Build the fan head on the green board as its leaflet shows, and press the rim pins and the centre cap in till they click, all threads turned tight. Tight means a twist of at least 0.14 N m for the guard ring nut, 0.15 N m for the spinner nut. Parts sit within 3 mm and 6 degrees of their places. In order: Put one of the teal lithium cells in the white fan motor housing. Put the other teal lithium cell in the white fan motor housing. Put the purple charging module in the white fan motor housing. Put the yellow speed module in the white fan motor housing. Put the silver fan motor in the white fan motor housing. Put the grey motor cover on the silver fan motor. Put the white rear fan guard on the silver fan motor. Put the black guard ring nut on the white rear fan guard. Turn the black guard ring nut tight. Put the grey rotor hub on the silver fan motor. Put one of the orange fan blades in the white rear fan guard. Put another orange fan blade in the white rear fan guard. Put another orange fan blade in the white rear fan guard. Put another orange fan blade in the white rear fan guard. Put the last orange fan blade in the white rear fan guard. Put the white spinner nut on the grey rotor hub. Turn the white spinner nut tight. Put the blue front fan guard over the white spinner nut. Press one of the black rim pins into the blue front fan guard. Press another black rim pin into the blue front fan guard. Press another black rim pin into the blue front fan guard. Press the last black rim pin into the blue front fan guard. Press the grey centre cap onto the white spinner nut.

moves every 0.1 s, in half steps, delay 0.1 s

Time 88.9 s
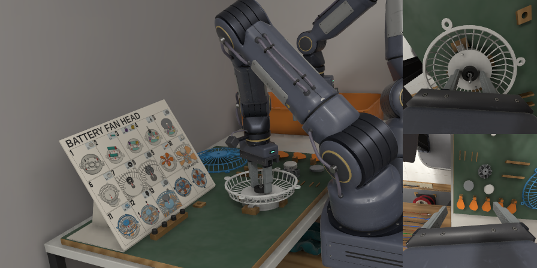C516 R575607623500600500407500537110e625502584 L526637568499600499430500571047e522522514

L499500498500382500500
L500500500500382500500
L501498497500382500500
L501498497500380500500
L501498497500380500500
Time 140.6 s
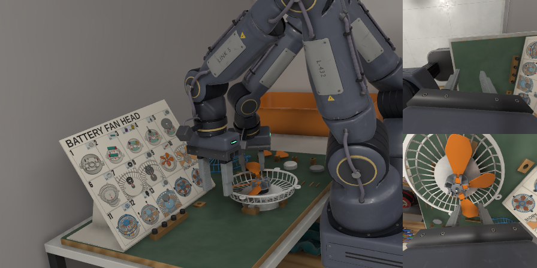C516 R522626581502594535401498513039e573513554 L498607500500600500425500566047e542504452

R496508500475480518500
R496508500472482515500
R497508499473484512500
R497508499475488509500
R497508499480490504500
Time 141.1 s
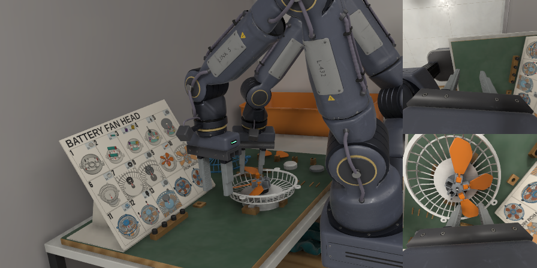C516 R520629581486598512401486500039e578511571 L498607500500600500425500566047e542505452

R498504501489494500500
R500500500496498500500
hold
hold
hold
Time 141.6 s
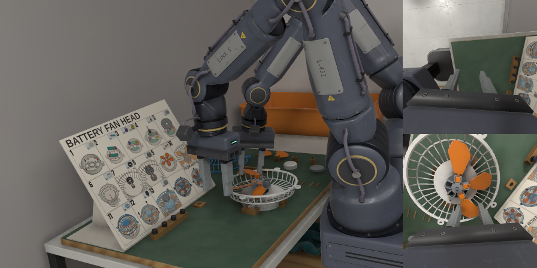C516 R520629581486599506401486498039e578511576 L498607500500600500425500566047e542504452

hold
hold
R504500498
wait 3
R497502497501486502500
R491506495503472501500
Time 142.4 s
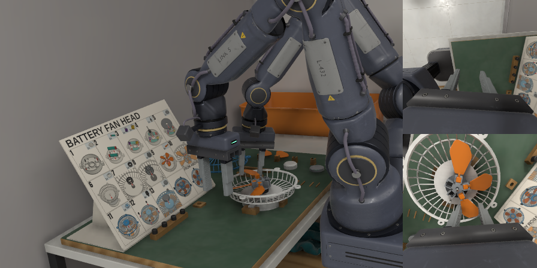C516 R520630580486599506401486497039e578511576 L498607500500600500425500566047e542504452

R490510493503466501500
R490510491501468502500
R489508490501468502500
R491504491500468500500
R495502494498480501500
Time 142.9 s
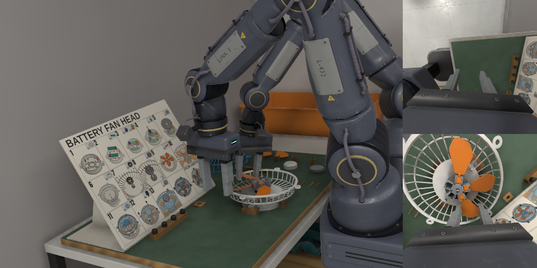C516 R517632578483599503407485467039e576514580 L498607500500600500425500566047e542505452

hold
R502498499500500500500
hold
hold
hold
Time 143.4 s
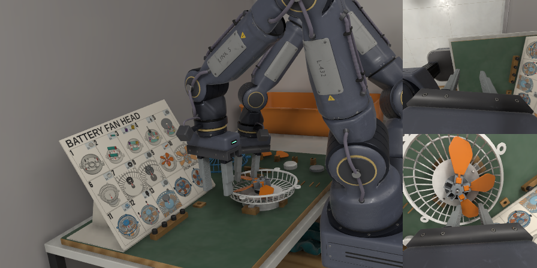C516 R516632578483599502409485462039e576514581 L498607500500600500425500566047e542504452

R503500501500500500510
R503500501500500500508
hold
R502498499
hold
hold
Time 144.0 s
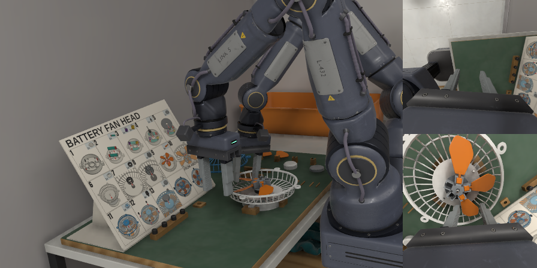C516 R516632578484599501409485462047e576514581 L498607500500600500425500566047e542505452

hold
hold
R503474501e517492508
R504448505500502500500e537482510
R515438528500514500500e550476513
R530450557497528499500
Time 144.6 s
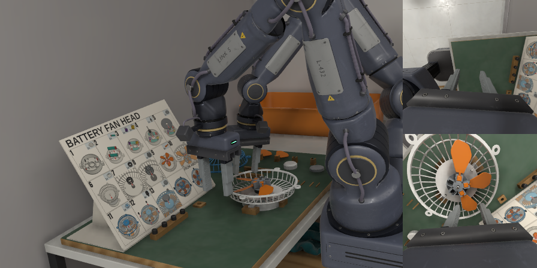C516 R517624580484599502407485466047e582511583 L498607500500600500425500566047e542505452

R541476587497542499500
R547504600497548499500
R552516606496552502500
R554518612496554502500
R553516608498554501500
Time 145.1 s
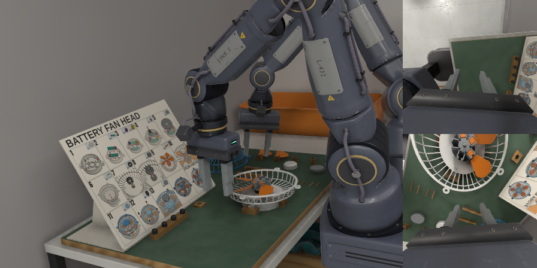C516 R529624606485599505402485509047e591510589 L498607500500600500425500566047e542504452

R551516609498554501500
R551516609499554503500
R553518610499554503500
R553518608499554503500
R550516607499552503500
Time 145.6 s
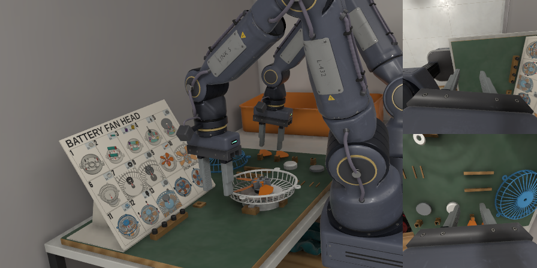C516 R543628635488599510418484555047e593513597 L498607500500600500425500566047e542504452

R547516601499550503500
R545516592500546504500
R532522562501532502500
R516528532501516502500
R506520513
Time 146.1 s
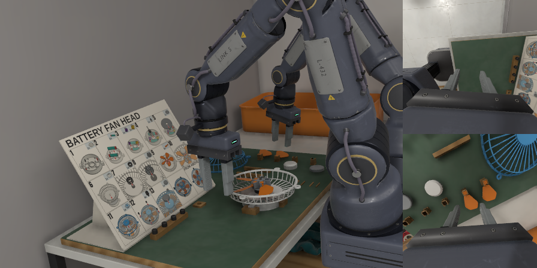C516 R552634655489599513442483580047e591519605 L498607500500600500425500566047e542504452

R503506503502502499500
hold
R501498497500500500500
hold
hold
